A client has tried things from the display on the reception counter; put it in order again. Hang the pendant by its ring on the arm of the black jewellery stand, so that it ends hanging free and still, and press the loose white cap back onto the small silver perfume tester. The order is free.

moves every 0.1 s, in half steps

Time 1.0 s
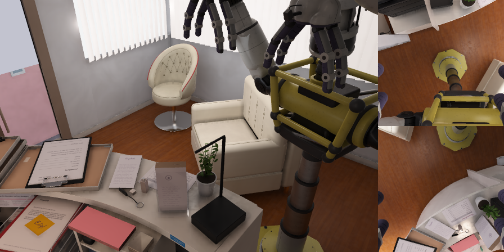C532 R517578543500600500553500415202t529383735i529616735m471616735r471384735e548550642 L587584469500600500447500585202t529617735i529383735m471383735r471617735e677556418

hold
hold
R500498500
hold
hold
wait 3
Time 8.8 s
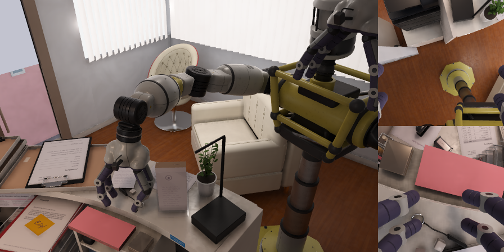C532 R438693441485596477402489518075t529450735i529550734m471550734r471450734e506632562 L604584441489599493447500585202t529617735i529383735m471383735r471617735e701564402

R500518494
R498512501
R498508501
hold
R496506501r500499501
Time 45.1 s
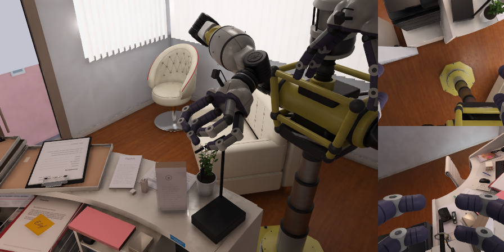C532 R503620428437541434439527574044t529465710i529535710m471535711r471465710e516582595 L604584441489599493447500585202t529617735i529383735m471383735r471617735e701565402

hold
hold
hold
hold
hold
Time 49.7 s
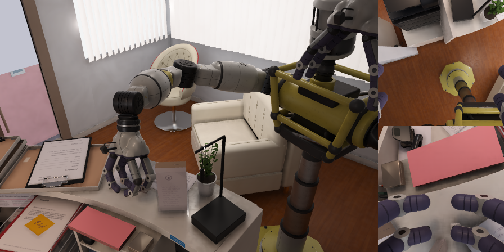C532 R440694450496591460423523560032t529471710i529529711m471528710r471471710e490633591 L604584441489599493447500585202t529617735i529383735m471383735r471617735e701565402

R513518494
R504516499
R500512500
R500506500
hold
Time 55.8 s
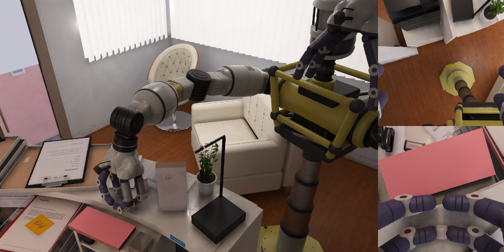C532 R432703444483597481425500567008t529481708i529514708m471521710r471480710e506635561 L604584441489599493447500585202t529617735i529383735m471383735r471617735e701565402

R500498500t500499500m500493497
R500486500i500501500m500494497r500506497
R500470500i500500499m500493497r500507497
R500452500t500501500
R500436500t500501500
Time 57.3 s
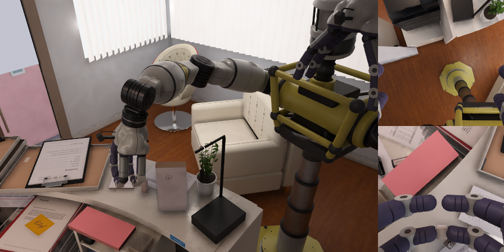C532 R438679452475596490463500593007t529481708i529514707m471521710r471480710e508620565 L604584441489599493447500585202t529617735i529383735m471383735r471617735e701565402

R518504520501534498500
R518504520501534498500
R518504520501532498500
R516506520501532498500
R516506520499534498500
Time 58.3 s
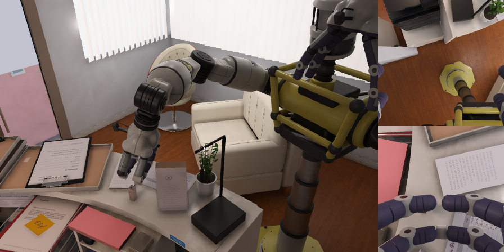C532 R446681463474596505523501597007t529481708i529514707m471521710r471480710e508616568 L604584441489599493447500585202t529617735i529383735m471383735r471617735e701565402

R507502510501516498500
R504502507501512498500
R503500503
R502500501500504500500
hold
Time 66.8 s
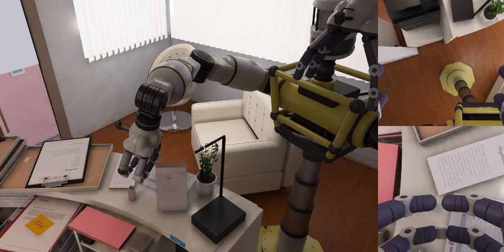C532 R448682465475597508529500596007t529481708i529514707m471521710r471480710e508615569 L604584441489599493447500585202t529617735i529383735m471383735r471617735e701565402

R499498502500468500500
R498500501500460500500
R496500501499456498500
R496498501499454498500
R496498501498454499500
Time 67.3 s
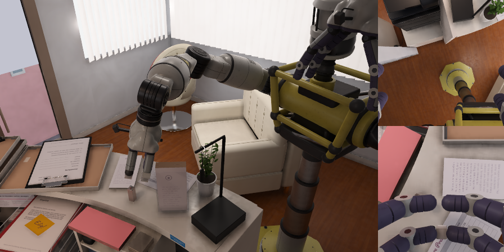C532 R447681465474596499492499600007t529481708i529514707m471521710r471480710e503614578 L604584441488599493447500585202t529617735i529383735m471383735r471617735e701565401

R498500499498456499500
R495500497499456498500
R494500493499456498500
R493500491499456498500
R493498490498456501500
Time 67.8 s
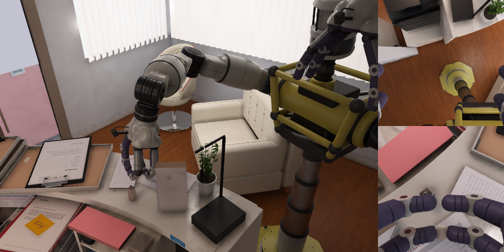C532 R446681463478597488450499587007t529481708i529514706m471521710r471480710e499617585 L604584441489599493447500585202t529617735i529383735m471383735r471617735e701565401

R492500486498456501500
R490502480499456498500
R488502472499454498500
R486502465498456501500
R485504461499458502500
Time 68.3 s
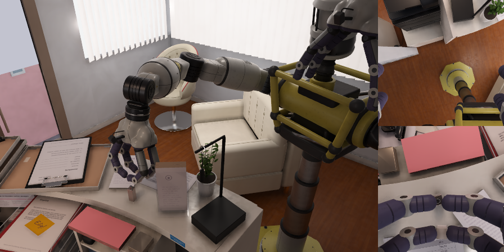C532 R444681456486597479419501558007t529481708i529514706m471521710r471480710e498622582 L604584441489599493447500585202t529617735i529383735m471383735r471617735e701565402

R487502462499464502500
R487502468499472502500
R491502476499480502500
R493500483499486502500
R495500489499492504500
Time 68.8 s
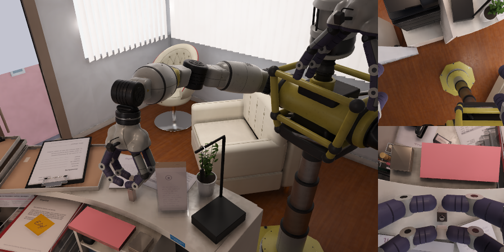C532 R441682449492597476406501535007t529481708i529514706m471521710r471480710e502626570 L604584441489599493447500585202t529617735i529383735m471383735r471617735e701565402

R496500495501496504500
hold
hold
hold
hold
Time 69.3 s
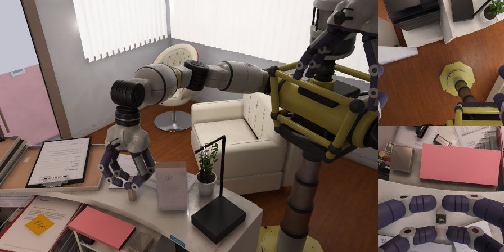C532 R441682448491597476406500533007t529481708i529514707m471521710r471480710e503626569 L604584441489599493447500585202t529617735i529383735m471383735r471617735e701565402

hold
R499500498
hold
hold
hold
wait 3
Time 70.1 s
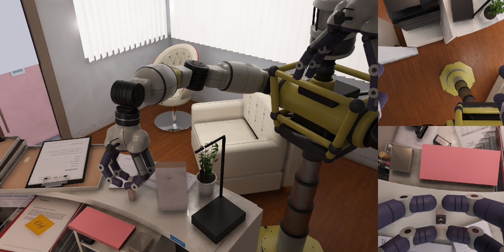C532 R441682448491597476406500533007t529481708i529514706m471521710r471480710e503626569 L604584441489599493447500585202t529617735i529383735m471383735r471617735e701565402

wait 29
R499502496
R497506490
R498510486
R498512484500500500500
R497512488
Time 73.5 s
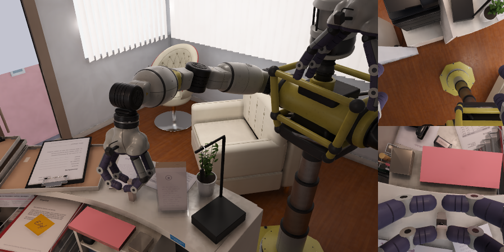C532 R440684445492597476406500533007t529481708i529514706m471521710r471480710e505628565 L604584441489599493447500585202t529617735i529383735m471383735r471617735e701565402

R498510494
R499506498
R500504500
hold
hold
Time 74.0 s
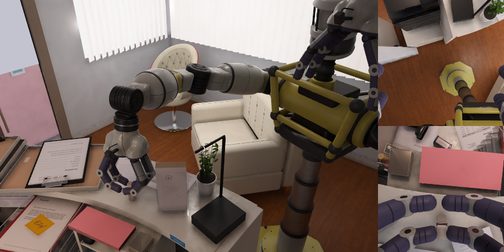C532 R440685444491597476406500533007t529481708i529514706m471521710r471480710e506629564 L604584441489599493447500585202t529617735i529383735m471383735r471617735e701565402

hold
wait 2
R500502500
R501506502
R501508502
R500508500
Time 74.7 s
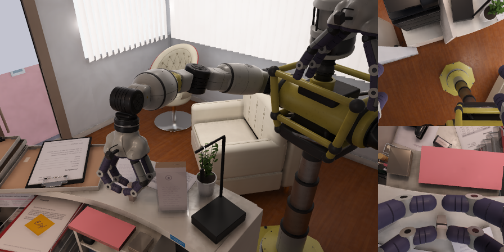C532 R440686445491597476406500533007t529481708i529514707m471521710r471480710e505629565 L604584441489599493447500585202t529617735i529383735m471383735r471617735e701565401

R500508500
R500508500
R500506500
R500506500
R500508500
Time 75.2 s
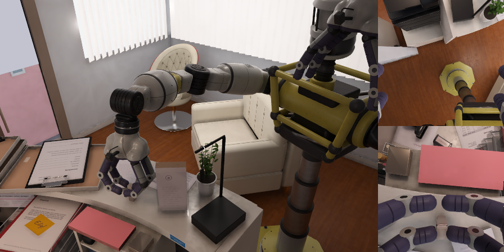C532 R440688445491597476406500533007t529481708i529514707m471521710r471481710e504630566 L604583441489599493447500585202t529617735i529383735m471383735r471617735e701565402

R500500500
hold
hold
hold
hold
hold
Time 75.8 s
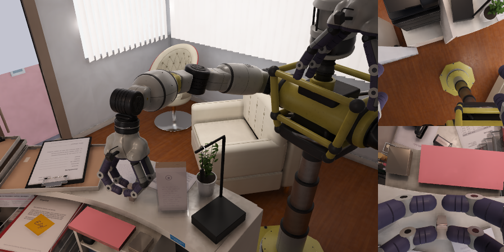C532 R440688445491597476406500533007t529481708i529514706m471521710r471481710e504630566 L604584441489599493447500585202t529617735i529383735m471383735r471617735e701565402

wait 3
Ri500500501r500507497
Rt500498501i500503502m500496498r500503498
Rt500495502i500508503m500501500r500498500
Rt500493502i500511503m500504500r500494500
Rm500505500
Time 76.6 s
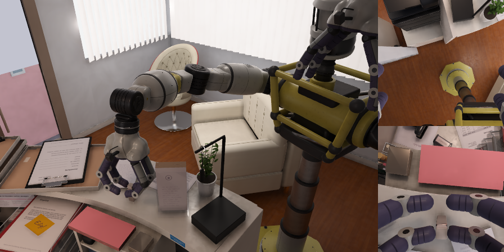C532 R440688445491597476406500533019t529477710i529521709m471523710r471478710e504630566 L604584441489599493447500585202t529617735i529383735m471383735r471617735e701565402

Rr500495501
Rr500498501
hold
Rm500499500
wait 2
R500490500
R500482500
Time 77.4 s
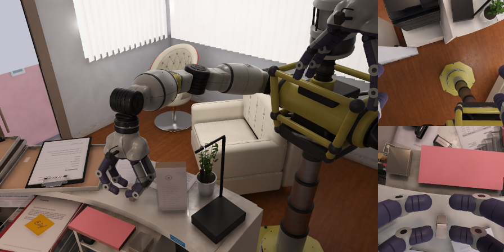C532 R440687445491597476406500533026t529474710i529525710m471525710r471474711e504630566 L604584441489599493447500585202t529617735i529383735m471383735r471617735e701565402

R499476498
R497480497
R497486497
hold
hold
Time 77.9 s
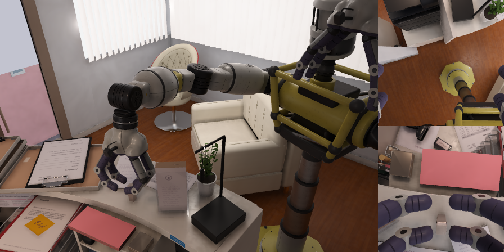C532 R440683444492597476406500533026t529474710i529525710m471525710r471474711e507628562 L604584441489599493447500585202t529617735i529383735m471383735r471617735e701565402

hold
Rt500505500i500495500m500496500r500505500
hold
Rt500504500i500495500m500495500r500505499
Rt500503500i500495500m500495500r500505499
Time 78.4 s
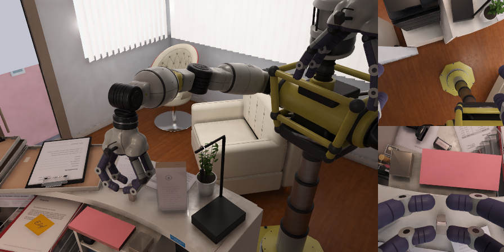C532 R440683444491597476406500533015t529479710i529520710m471521710r471479710e507628563 L604584441489599493447500585202t529617735i529383735m471383735r471617735e701565402

Rt500503500i500495500m500496500r500505500
Rt500503500i500495500m500495500r500505500
Rt500504500i500495500m500495500r500504500
Rt500504500i500495500m500495500r500505500
Rt500504500i500495500m500495500r500505500
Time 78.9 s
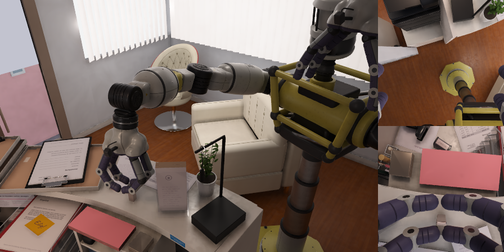C532 R440683444491597476406500533002t529485711i529512710m471513710r471486710e507628563 L604584441489599493447500585202t529617735i529383735m471383735r471617735e701565402

Rt500504500i500496500m500495500r500505500
Rt500504500r500504500
Rt500505500
Rt500501499i500497499m500497499r500503499
Rt500501498i500495498m500496498r500504498
Rt500501498m500495498
Ri500496498
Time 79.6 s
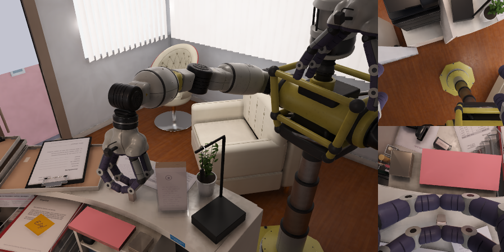C532 R440683444491597476406500533000t529487711i529509711m471510711r471489711e507628563 L604584441489599493447500585202t529617735i529383735m471383735r471617735e701565402

Rm500496498r500504498
R500502500i500497498
R500506500m500497498r500503498
R500510500i500498498
R498512501t500501499
R500510500
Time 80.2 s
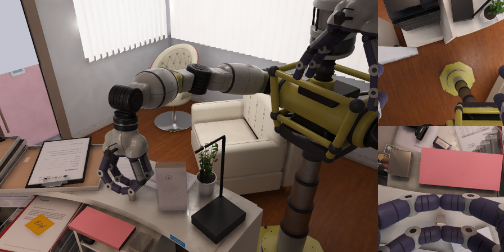C532 R439685444491597476406500533000t529488710i529510710m471510710r471489710e506629563 L604584441489599493447500585202t529617735i529383735m471383735r471617735e701565402

R499512498m500498499
R499516498i500498499r500502499
R499518498
R499520496m500498500
R499522496r500501500
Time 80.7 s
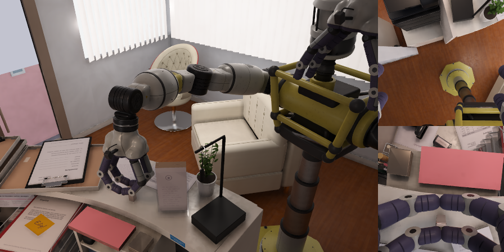C532 R440685445492597477406500533000t529487710i529510710m471511709r471489709e507629562 L604583441489599493447500585202t529617735i529383735m471383735r471617735e701565401

R499524496m500499500
R498502499500500500500
R498500499498500501500
hold
R498502501
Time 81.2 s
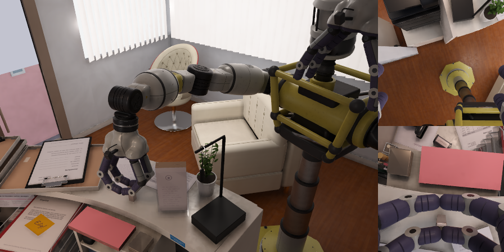C532 R440685444492597477406500533000t529487710i529510710m471511709r471489709e507629562 L604583441489599493447500585202t529617735i529383735m471383735r471617735e701565401

Rt500501499
hold
Rr500501500
Rm500499500
R498490501t500496500i500504500m500504501r500496501
R499474504t500486502i500516501m500516502r500484502
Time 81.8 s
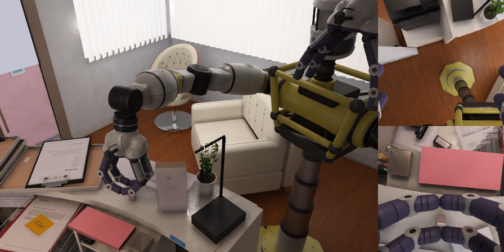C532 R439685444491597477406500533000t529486710i529510710m471512709r471488709e507629562 L604584441489599493447500585202t529617735i529383735m471383735r471617735e701565402

R501452516t500479501i500519500m500522501r500478501
R504436530t500481501i500522500m500522500r500478500
R506426544t500489501m500513500r500487500
R511424553m500505500r500495500
R512426563501500498500t500500499
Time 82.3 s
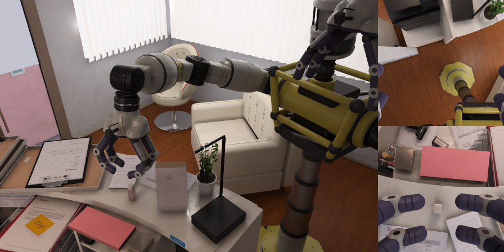C532 R441668453490597476406499533048t529462712i529536710m471537710r471463710e504620573 L604584441489599493447500585202t529617735i529383735m471383735r471617735e701565401

R513430569
R513442561
R510454551t500501499m500499500r500501500
R508468535i500499500
R507478525t500501500
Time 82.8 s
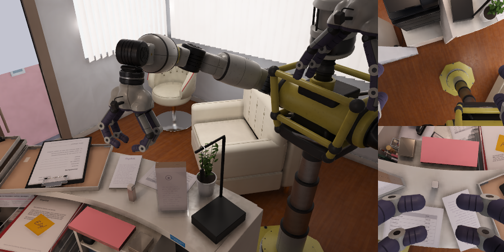C532 R444653468490597476406499534047t529464710i529537710m471537710r471463710e499612589 L604584441488599493447500585202t529617735i529383735m471383735r471617735e701565401

R504490513r500501500
hold
hold
hold
hold
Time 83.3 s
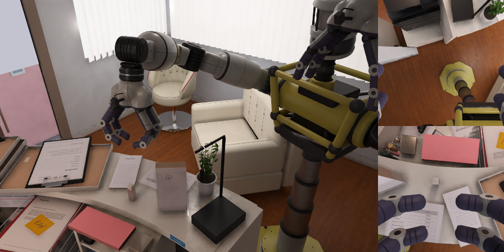C532 R444652470492597476406500533046t529464711i529536710m471536710r471464710e499611589 L604584441489599493447500585202t529617735i529383735m471383735r471617735e701565402

hold
hold
R500500500
hold
hold
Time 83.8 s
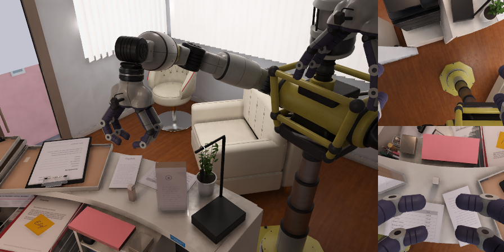C532 R444652470492597477406500533046t529464711i529536710m471536710r471464710e499611589 L604584441489599493447500585202t529617735i529383735m471383735r471617735e701565402

hold
hold
hold
hold
hold
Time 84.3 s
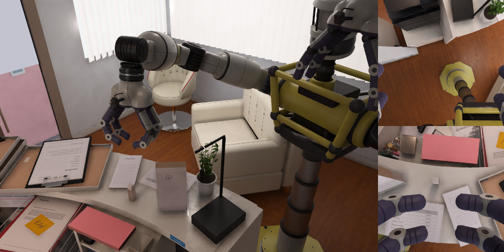C532 R444652470492597477406500533046t529464711i529536710m471536710r471464710e499611589 L604584441489599493447500585202t529617735i529383735m471383735r471617735e701565402

done
